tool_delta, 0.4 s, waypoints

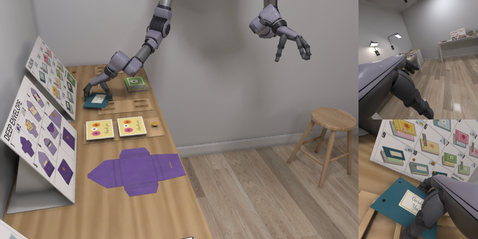R -368 734 1435, -3 100 -7, -100 -2 7, 96, tips 16 -14 121, 26 104 122, 5 105 123, -16 105 120, -42 110 97. L 465 452 1294, 0 87 -49, -72 34 60, 96, tips 15 12 123, 26 -105 124, 5 -106 125, -16 -106 122, -40 -102 103. Base. Camera 752, 1 50 86, 100 -3 0

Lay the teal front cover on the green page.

R500500499500500500490t501507502i500496501m500495500r500495501l500500500 B500500500
